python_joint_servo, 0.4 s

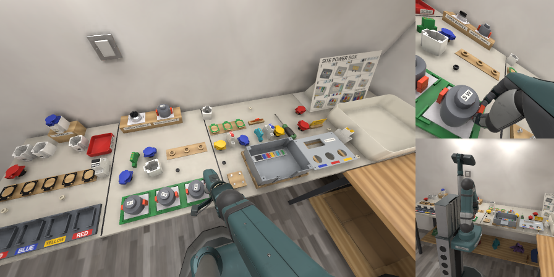R joints -96 0 141 1 16, -10 406 57, -17 2 -99, 11 99 0, 5, tips 15 34 124, 16 63 125, 6 44 66. Torso joints 492. Base. Head 76 55. Camera -43 243 633, 14 56 -82, 97 -24 0
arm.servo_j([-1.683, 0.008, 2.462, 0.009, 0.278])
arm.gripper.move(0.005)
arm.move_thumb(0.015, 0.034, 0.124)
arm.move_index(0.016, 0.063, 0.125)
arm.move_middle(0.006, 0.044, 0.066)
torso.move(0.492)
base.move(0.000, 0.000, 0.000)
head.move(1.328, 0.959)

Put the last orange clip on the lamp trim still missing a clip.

arm.servo_j([-1.681, 0.042, 2.474, -0.039, 0.277])
arm.gripper.move(0.000)
arm.move_thumb(0.015, 0.039, 0.123)
arm.move_index(0.016, 0.058, 0.123)
